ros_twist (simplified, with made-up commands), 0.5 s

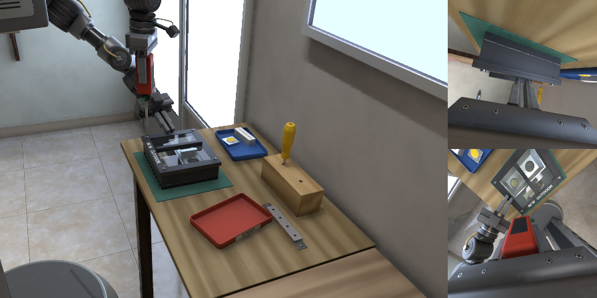R 387 -134 255, 0 0 -100, -77 -64 0, 42. L 456 -148 75, -9 -89 -45, 99 -10 0, 7. Base. Camera -219 -1026 658, 63 59 -50, 71 -70 6

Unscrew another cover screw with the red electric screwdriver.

right_twist: {linear: {x: -0.001, y: 0.004, z: 0.000}, angular: {x: 0.00, y: 0.00, z: 0.00}}
right_gripper: {position: 0.032}
left_twist: {linear: {x: 0.000, y: 0.000, z: 0.000}, angular: {x: 0.00, y: 0.00, z: 0.00}}
left_gripper: {position: 0.008}
cmd_vel: {linear: {x: 0.000, y: 0.000}, angular: {z: 0.000}}
